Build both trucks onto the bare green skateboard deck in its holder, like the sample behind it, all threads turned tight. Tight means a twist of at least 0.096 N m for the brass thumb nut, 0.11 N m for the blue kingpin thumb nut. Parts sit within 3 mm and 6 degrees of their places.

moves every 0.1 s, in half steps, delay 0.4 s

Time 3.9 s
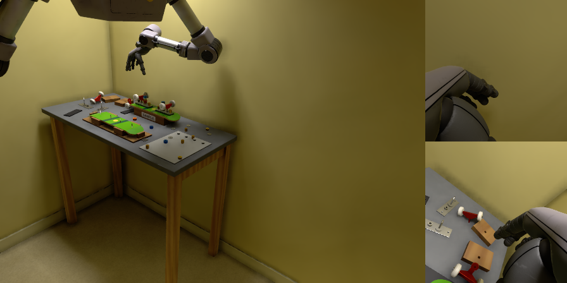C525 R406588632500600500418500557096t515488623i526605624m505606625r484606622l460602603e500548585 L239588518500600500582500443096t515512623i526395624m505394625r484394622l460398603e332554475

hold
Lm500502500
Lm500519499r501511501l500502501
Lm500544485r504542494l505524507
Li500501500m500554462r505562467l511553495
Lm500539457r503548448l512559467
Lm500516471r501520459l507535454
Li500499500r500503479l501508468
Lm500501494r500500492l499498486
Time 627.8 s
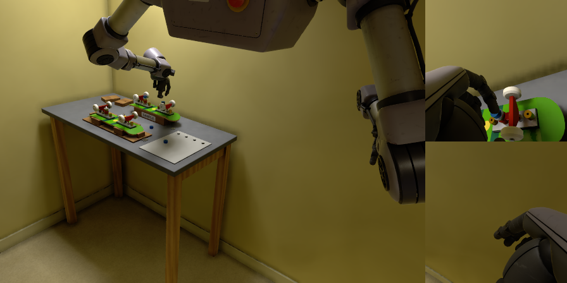C525 R623588434500600500557500582096t515488623i526605624m505606625r484606622l460602603e577548339 L444607585496600501495501400017t515476608i523431610m505457574r489460566l473462559e412538487

L410520471500440500500
L422518473500448500500
L453510483500468500500
hold
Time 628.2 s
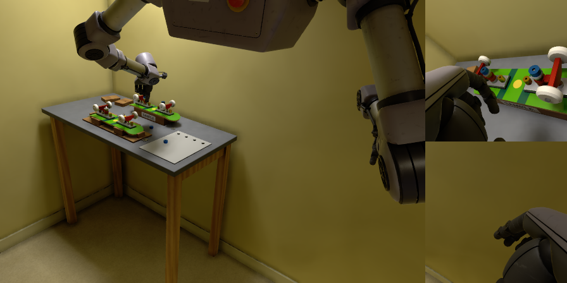C525 R624588434500600500557500582096t515488623i526605624m505606625r484606622l460602603e577548339 L428611580496600499531501405017t515476608i523431610m505457574r489460566l473462559e409535484

L500500500
hold
hold
hold
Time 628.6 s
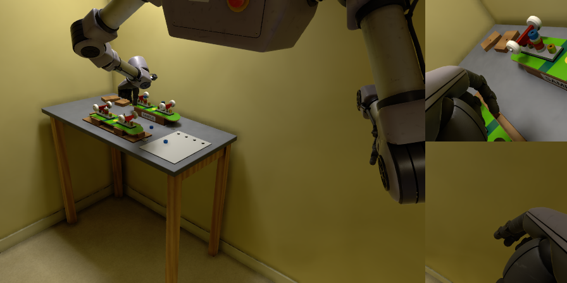C525 R623588434500600500557500582096t515488623i526605624m505606625r484606622l460602603e577548339 L413615575497600498561501421017t515476608i523431610m505457574r489460566l473462559e407533483

B502499500
B511494500
B525487501
B538480501
B543477501
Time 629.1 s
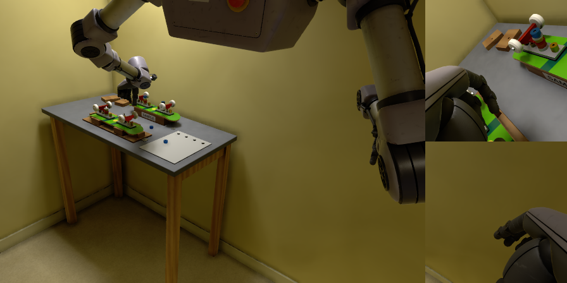C525 R624588434500600500557500582096t515488623i526605624m505606625r484606622l460602603e577548340 L413615575496600498562501421017t515476608i523431610m505457574r489460566l473462559e407534483

B538480501
B526486501
hold
L495500498
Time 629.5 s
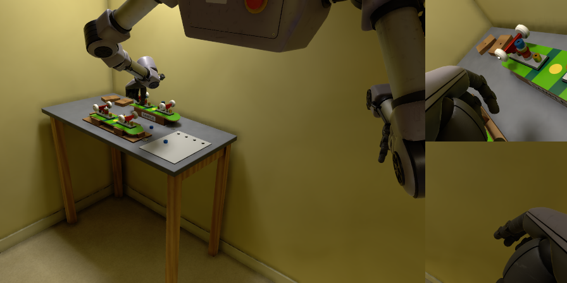C525 R635588440500600500557500582096t515488623i526605624m505606625r484606622l460602603e585548344 L423615580497600498562501421017t515476608i523431610m505457574r489460566l473462559e415533487

hold
hold
hold
hold
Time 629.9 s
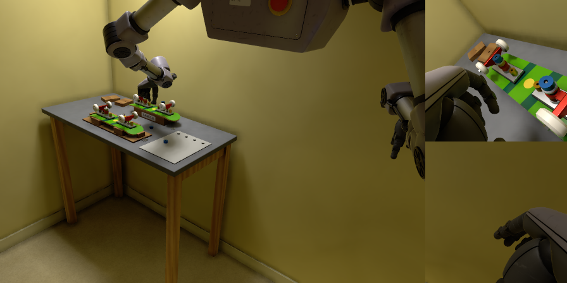C525 R644588444500600500557500582096t515488623i526605624m505606625r484606622l460602603e597548350 L432615584496600498562501422017t515476608i523431610m505457574r489460566l473462559e427534493

L512498498501486497500
L526496495502468495500
L540496494504452494500
L546494492506442494500
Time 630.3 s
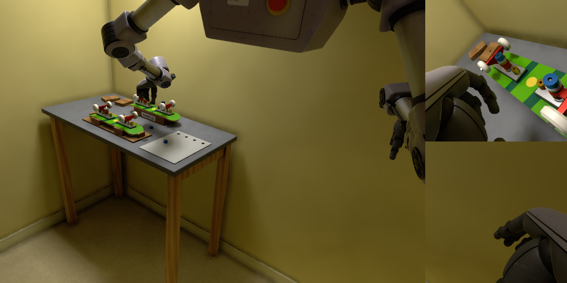C525 R643588444500600500557500582096t515488623i526605624m505606625r484606622l460602603e597548350 L432615584497600498562501421017t515476608i523431610m505457574r489460566l473462559e426534493

L550494490508436493500
L550494490508436493500
L553494489509436495500
L553494489508436497500
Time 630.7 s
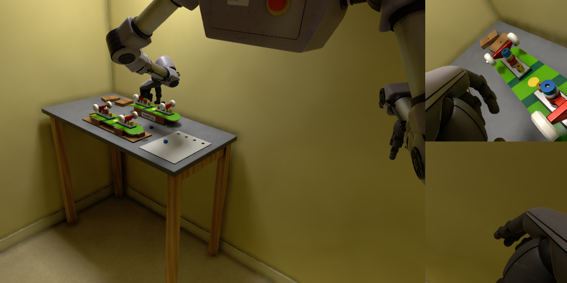C525 R643588444500600500557500582096t515488623i526605624m505606625r484606622l460602603e597548350 L437614583500600500579500439017t515476608i523431610m505457574r489460566l473462559e430538493

L552494490508438497500
L552498490509436497500
L548516491510440498500
L546538492509444501500
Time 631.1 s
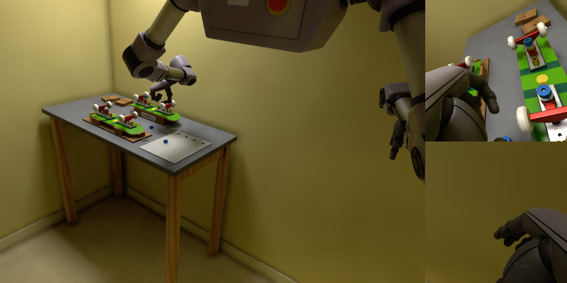C525 R643588444500600500557500582096t515488623i526605624m505606625r484606622l460602603e597548350 L448613581503600508598499479017t515476608i523431610m505457574r489460566l473462559e443549495

L534568494504460501500
L519586495503478501500
L508586497503490501500
L504568499
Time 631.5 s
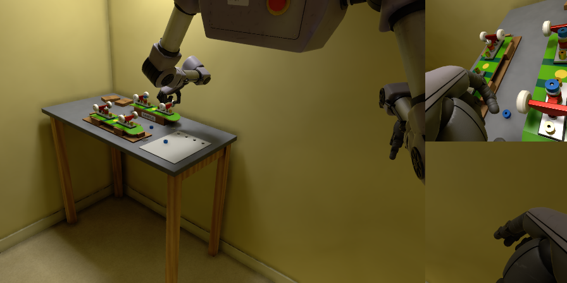C525 R643588444500600500557500582096t515488623i526605624m505606625r484606622l460602603e597548350 L458614580500599515597497523017t515476608i523431610m505457574r489460566l473462559e458556499

L498536501500500500500
L497514499
hold
hold
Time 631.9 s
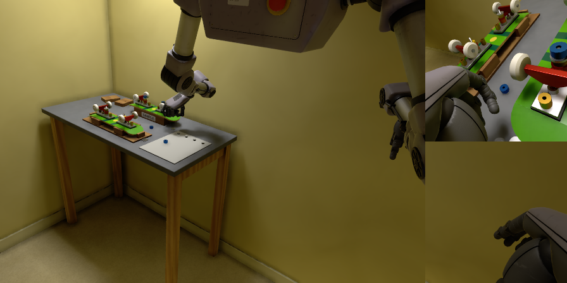C525 R643588444500600500557500582096t515488623i526605624m505606625r484606622l460602603e597548350 L462632579497598517593496538017t515476608i523431610m505457574r489460566l473462559e475560503

L500520500
L500538500
L504546499
L502538499502502499500
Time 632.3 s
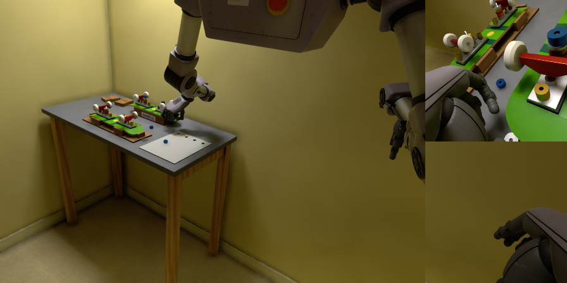C525 R643588444500600500557500582096t515488623i526605624m505606625r484606622l460602603e597548350 L462633579497599517593497538017t515476608i523431610m505457574r489460566l473462559e476560503

L500530500
L500524500
hold
hold
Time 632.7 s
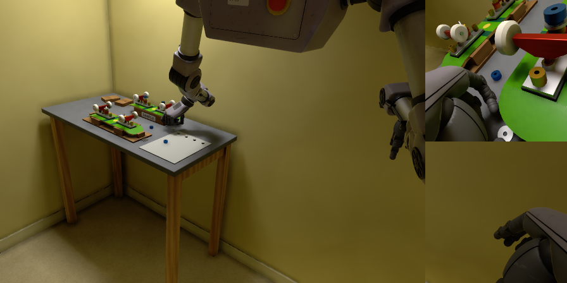C525 R643588444500600500557500582096t515488623i526605624m505606625r484606622l460602603e597548350 L462641579497599517593496537017t515476608i523431610m505457574r489460566l473462559e481560506

L500500500
hold
L500500500t500498500i500502500
Lt500495500i500505500
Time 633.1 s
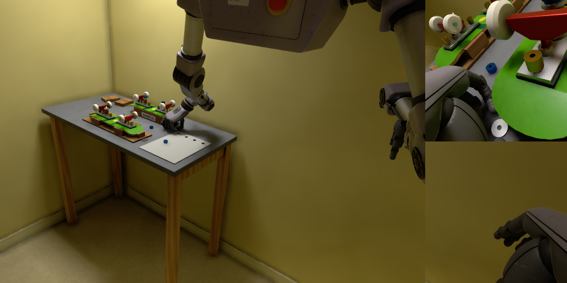C525 R643588444500600500557500582096t515488623i526605624m505606625r484606622l460602603e597548350 L462644579497598517593496537017t515476608i523431610m505457574r489460566l473462559e483559507

Li500505500
Li500505500
Li500505500
Lt500499500i500505500
Lt500498500i500505500
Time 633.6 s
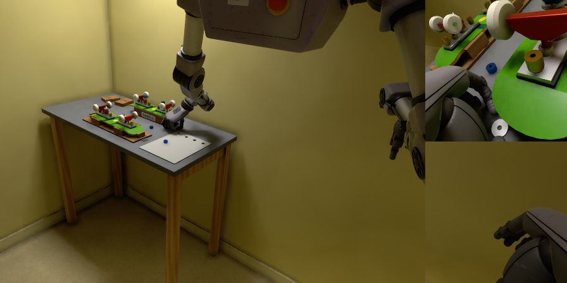C525 R643588444500600500557500582096t515488623i526605624m505606625r484606622l460602603e597548350 L462645579497598517593496537013t515473608i523434610m505457574r489460566l473462559e483559507

Lt500497500i500505500
Lt500499499i500501499
L500502500t501496498i500503497m500500498r500500498l500500499
Li500504497m500500497r500500497l500500497
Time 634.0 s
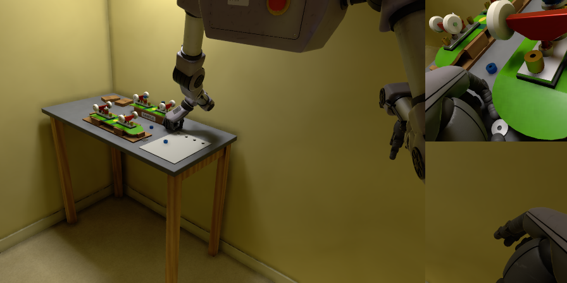C525 R643588444500600500557500582096t515488623i526605624m505606625r484606622l460602603e597548350 L462645579497598517593496537007t516471609i522441610m505457574r489460566l473462559e483559507

L500502500t501495498i500505498m500500497r500500497
Lm500500497r500500497l500500498
Lm500500497r500500497l500500498
Lm500500497r500500497l500500498
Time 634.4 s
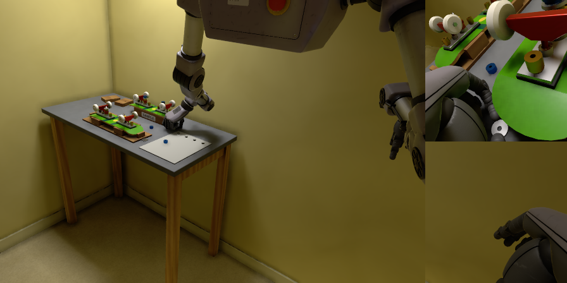C525 R643588444500600500557500582096t515488623i526605624m505606625r484606622l460602603e597548350 L462645579497598517593496537007t515471608i522441609m505457573r489460565l473462558e483559507

hold
Lm500500497r500499498l500499498
hold
hold
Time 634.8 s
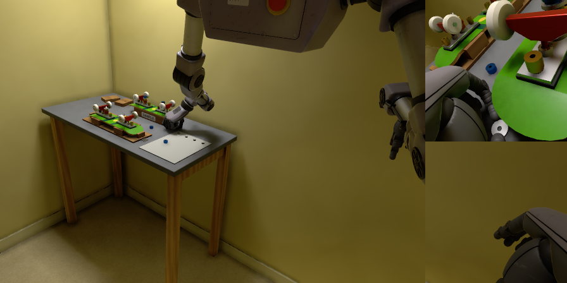C525 R643588444500600500557500582096t515488623i526605624m505606625r484606622l460602603e597548350 L462645579497598517593496537007t516471608i522441610m505457569r489460561l473462555e483559507

L498484494m500499498r500499499l500499499
L495470491
L491460488
L493458492
L496446495500510500500
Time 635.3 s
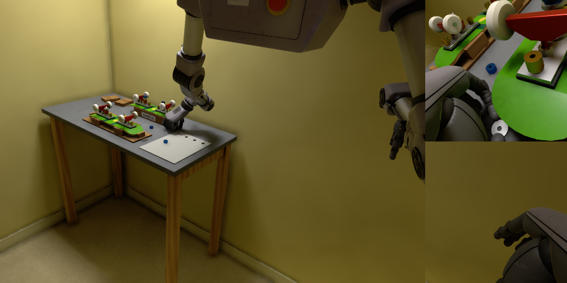C525 R643588444500600500557500582096t515488623i526605624m505606625r484606622l460602603e597548350 L462645579497598517593496537007t516471608i522441610m505457566r488459558l473461553e483559507

L499438496500524500500
L505440496500552500500
L512448493500576500500
L516468492500584500500
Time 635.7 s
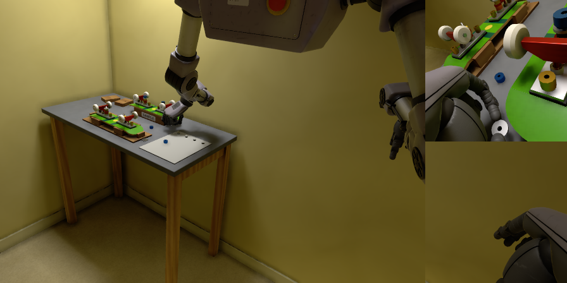C525 R643588444500600500557500582096t515488623i526605624m505606625r484606622l460602603e597548350 L461637577497598518593496537008t516471608i522441610m505456564r488458557l472460552e476561502

L519484493500576500500
L517492494500566500500
L515494495500558500500
L511494494500552500500
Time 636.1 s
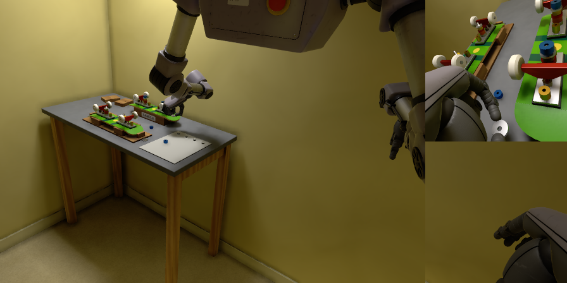C525 R643588444500600500557500582096t515488623i526605624m505606625r484606622l460602603e597548350 L462624576504598517600496497008t516471608i522441610m505456564r488458557l472460552e460560488

L511494496501550497500
L509494497501546497500
L505494496499544498500
L504494499500542500500
